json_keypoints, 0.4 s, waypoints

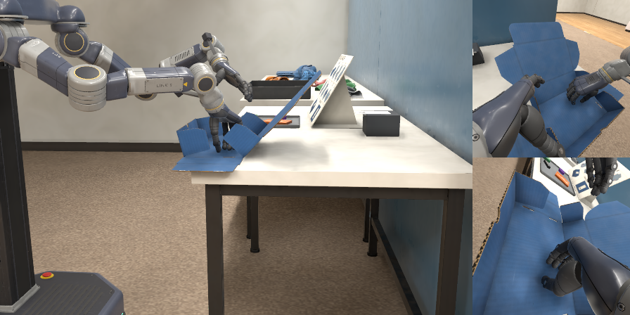R 634 -40 797, 1 0 -100, 43 90 0, 24, tips 15 27 124, 21 66 125, 4 66 125, -13 66 121, -28 69 109. L 612 126 930, -24 -61 -75, -95 29 7, 96, tips 15 36 106, 21 -129 107, 4 -130 109, -13 -131 104, -31 -124 85. Base. Camera 853 -1531 1090, -12 97 -21, 99 12 -1
{"right": {"points": [633.0, -39.1, 917.4, 624.5, -59.4, 797.4, 643.3, -19.7, 797.4], "thumb": [15.0, 27.0, 124.0], "index": [21.1, 66.0, 124.9], "middle": [3.9, 66.0, 125.0], "ring": [-12.6, 66.1, 121.2], "little": [-27.8, 68.9, 109.4]}, "left": {"points": [641.1, 199.7, 1020.1, 556.9, 143.1, 933.8, 667.5, 109.1, 926.0], "thumb": [14.7, 36.3, 106.1], "index": [21.1, -129.4, 107.2], "middle": [3.7, -129.8, 108.6], "ring": [-12.7, -130.8, 104.3], "little": [-30.7, -123.8, 84.9]}, "base": [0.0, 0.0, 0.000]}

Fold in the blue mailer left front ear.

{"right": {"points": [633.1, -40.0, 903.7, 623.7, -59.6, 783.7, 641.9, -20.6, 783.6], "thumb": [15.0, 28.0, 124.1], "index": [21.0, 66.2, 124.9], "middle": [3.9, 66.3, 125.5], "little": [-27.8, 68.6, 109.5]}, "left": {"points": [690.0, 203.0, 985.0, 597.9, 131.9, 920.1, 707.2, 94.1, 910.2], "thumb": [14.7, 36.5, 106.8], "index": [21.0, -128.8, 107.8], "middle": [3.7, -130.0, 108.5], "ring": [-12.7, -130.9, 104.2], "little": [-30.9, -124.6, 83.9]}}
